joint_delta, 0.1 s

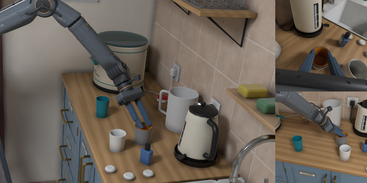R joints -23 51 85 -77 31 -71, 826 200 88, 67 -25 -70, -35 -94 0, 43. Torso joints 701. Camera 1343 -1386 948, -31 87 -39, 92 37 10

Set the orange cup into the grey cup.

R500503499496500504501
